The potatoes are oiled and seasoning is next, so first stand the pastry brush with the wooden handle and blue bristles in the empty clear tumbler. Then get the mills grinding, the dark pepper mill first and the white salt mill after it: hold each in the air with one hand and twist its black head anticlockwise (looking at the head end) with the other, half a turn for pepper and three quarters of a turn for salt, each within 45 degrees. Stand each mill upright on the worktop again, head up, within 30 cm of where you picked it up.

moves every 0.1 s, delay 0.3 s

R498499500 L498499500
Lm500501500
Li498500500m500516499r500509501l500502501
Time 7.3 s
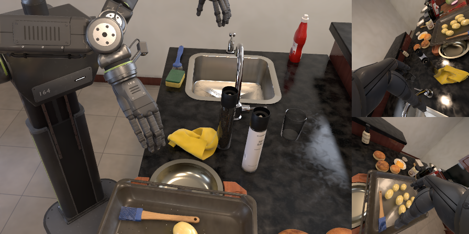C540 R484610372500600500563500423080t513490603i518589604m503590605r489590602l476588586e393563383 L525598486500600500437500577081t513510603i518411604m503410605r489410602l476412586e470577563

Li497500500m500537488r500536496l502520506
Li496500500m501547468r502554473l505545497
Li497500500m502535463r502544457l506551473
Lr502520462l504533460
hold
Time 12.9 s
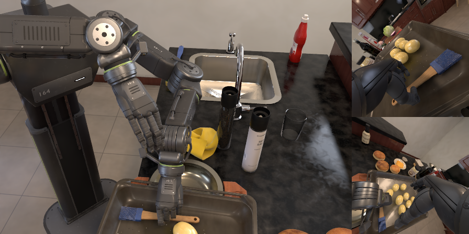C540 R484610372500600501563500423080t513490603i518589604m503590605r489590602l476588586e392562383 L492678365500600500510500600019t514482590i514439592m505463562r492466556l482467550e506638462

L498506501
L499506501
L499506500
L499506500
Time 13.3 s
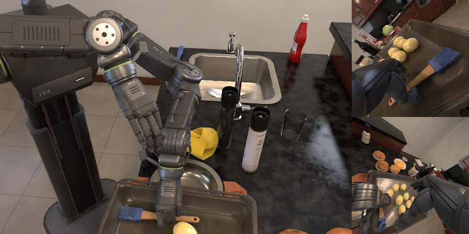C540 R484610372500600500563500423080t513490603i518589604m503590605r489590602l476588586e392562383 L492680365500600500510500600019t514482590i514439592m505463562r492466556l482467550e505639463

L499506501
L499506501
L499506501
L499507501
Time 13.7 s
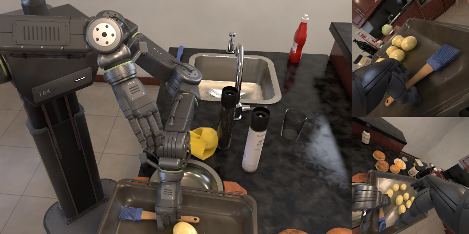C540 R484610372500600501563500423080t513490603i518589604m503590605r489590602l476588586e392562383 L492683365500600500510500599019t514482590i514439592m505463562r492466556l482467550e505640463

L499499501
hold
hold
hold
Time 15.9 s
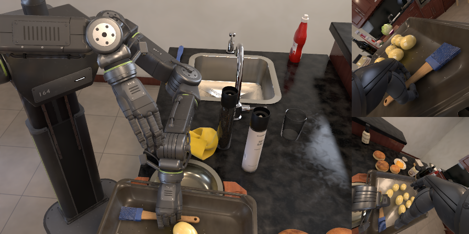C540 R484610372500600500563500423080t513490603i518589604m503590605r489590602l476588586e392562383 L492683365500600500510500600006t515475590i515450591m505463559r492466553l482467548e505641463

Lm500500497r500500498l500500498
hold
Lm500500498r500500498l500500498
hold
hold
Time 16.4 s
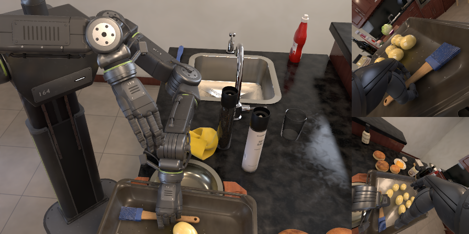C540 R484610372500600500563500423080t513490603i518589604m503590605r489590602l476588586e393562383 L492683365500600500510500600005t515475590i515450591m505463555r492467551l482467546e505641463

L499499501m500499499r500499498l500499499
L499496501
L499487501
L499476501
L499463501
L499453500
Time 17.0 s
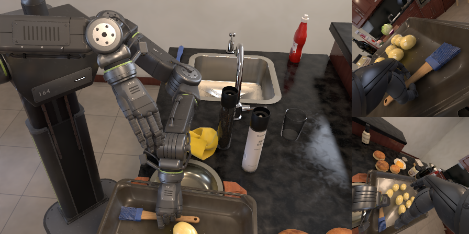C540 R484610372500600501563500423080t513490603i518589604m503590605r489590602l476588586e393562383 L492683365500600500510500600006t515475590i515450591m505462553r492466548l482466543e505640463

L499446501m500500499r500499499l500499499
L502444503
L510448510499498498500
L521453518499496495500
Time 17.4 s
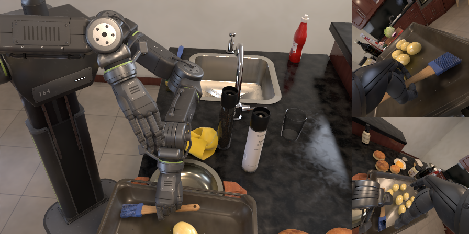C540 R484610372500600500563500423080t513490603i518589604m503590605r489590602l476588586e392562383 L492670365500600500510500600006t514475590i515450591m505462553r492466548l482466543e507634462

L534459528498494493500e518475525
L545464536497492491500e522470538
L551468541496490490500e521474544
L553469543496490489500
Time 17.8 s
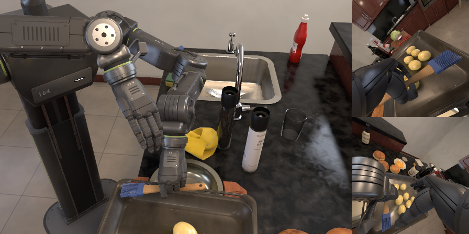C540 R484610371500600501563500423080t513490603i518589604m503590605r489590602l476588586e392562383 L497651369504600498507501600006t514475590i515450591m505462552r492465547l482465542e512625466

L553470543497490489500
L553470542497490488500
L553470542497490488500
L553469542497490488500
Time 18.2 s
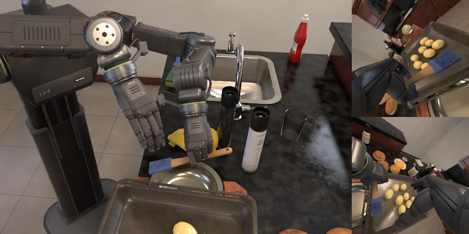C540 R484610372500600500563500423080t513490603i518589604m503590605r489590602l476588586e392562383 L516639384517598494495507600006t514475590i515450591m505462552r492465547l482465542e518617483

L553469542497490489500
L553469542496490489500e502490533
L553470542496490488500e500491531
L552470542496490488500e498490530
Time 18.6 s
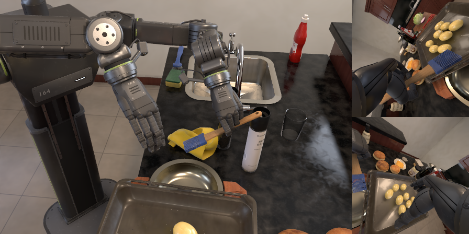C540 R484610372500600501563500423080t513490603i518589604m503590605r489590602l476588586e392562383 L537629399532595493484512598006t514475590i515450591m505462552r492465547l482465542e520614497

L552470542497490488500
L552470541497490489500
L552471541497490488500
L552474541498490488500
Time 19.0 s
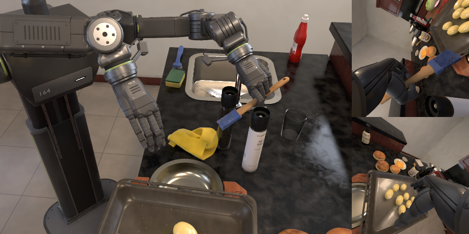C540 R484610372500600500563500423080t513490603i518589604m503590605r489590602l476588586e392562383 L557618414546589493475520595006t514475590i515450591m505462552r492465547l482465542e520611509

L550486540503490487500
L547501538510490486500
L544520536519489485500
L541535535526489484500
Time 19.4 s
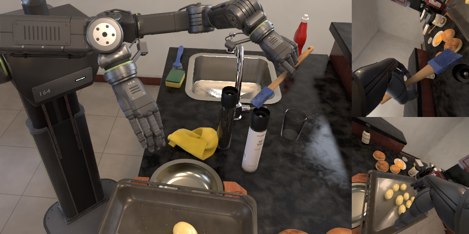C540 R484610372500600500563500423080t513490603i518589604m503590605r489590602l476588586e392563383 L577608429558581497467527590006t514475590i515450591m505462552r492465547l482465542e519610514

L540545534530488484500
L539548534531488484500
L538547533530489484500
L534544530528490485500
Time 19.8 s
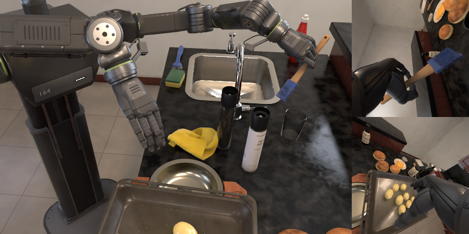C540 R484610372500600500563500423080t513490603i518589604m503590605r489590602l476588586e392563383 L595615443571567523458513590006t514475590i515450591m505462552r492465547l482465542e519612515

L526534523523492489500
L517524516516495492500
L508512508509497495500
hold
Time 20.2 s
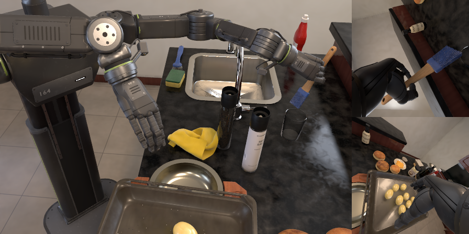C540 R484610372500600500563500423080t513490603i518589604m503590605r489590602l476588586e392562383 L609631456575540553446490584006t514475590i515450591m505462552r492465547l482465542e519617511

hold
hold
hold
hold
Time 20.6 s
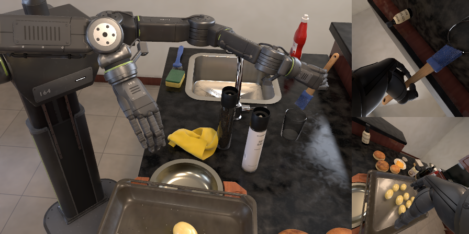C540 R484610372500600500563500423080t513490603i518589604m503590605r489590602l476588586e392562383 L613635459575529560442484580006t514475590i515450591m505462552r492465547l482465542e520618510

hold
L497499499
hold
L497499499
